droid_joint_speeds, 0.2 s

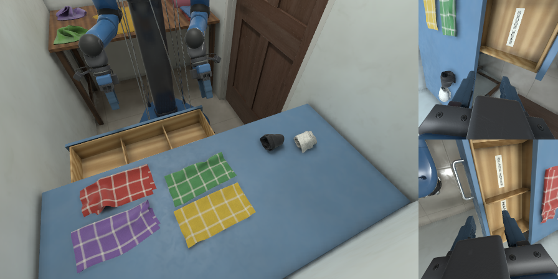R joints 18 -24 125 7 -79 -108, 358 -278 852, 38 0 -93, 93 0 38, 54. L joints -26 -12 113 -16 -70 -62, 458 91 859, 57 0 -82, -82 0 -57, 51. Torso joints 718. Base. Camera 1083 -193 1444, -55 27 -79, 41 91 2

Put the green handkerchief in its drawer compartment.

[0.16, 0.68, -0.24, -0.04, -0.74, -0.10, 0.43, 0.00, 0.00, 0.00, 0.00, 0.00, 0.00, 0.46, 0.000, 0.000, 0.000, 0.00]
